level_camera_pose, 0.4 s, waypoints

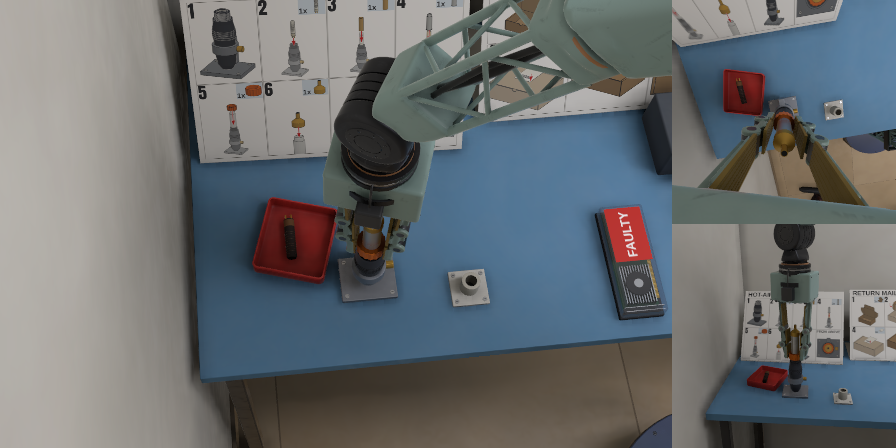R 57 1209 529, 0 100 0, 98 0 -22, 38. Camera 1362, 1 91 42, 100 -1 0
R514802382500600500598500478038

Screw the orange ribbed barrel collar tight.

R514803382500600500565500424029
